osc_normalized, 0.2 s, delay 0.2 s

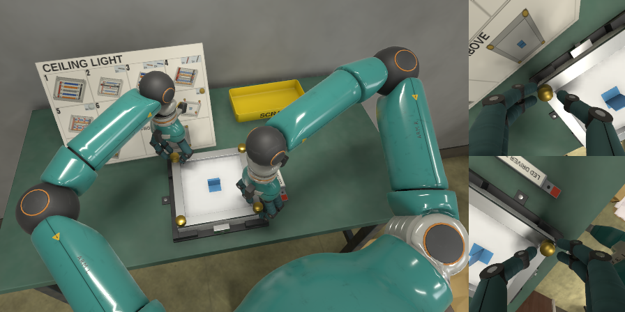R 343 -39 76, 0 -2 -100, -91 -41 0, 30, tips 0 -24 145, 12 23 146, -12 23 146. L 567 98 74, 0 -1 -100, -79 -61 1, 30, tips 0 24 146, 12 -23 146, -12 -23 147. Base. Camera 65 158 738, 53 -25 -81, -41 -91 1

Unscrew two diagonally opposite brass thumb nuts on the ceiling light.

[0.001, -0.004, 0.000, 0.000, -0.013, -0.666, 0.58, 0.000, 0.018, 0.000, 0.000, -0.015, 0.001, 0.000, -0.026, 0.000, -0.001, 0.005, -0.005, 0.013, -0.003, -0.666, 0.60, 0.000, -0.037, 0.001, 0.000, 0.019, 0.007, 0.000, 0.026, 0.000, 0.000, 0.000, 0.000]
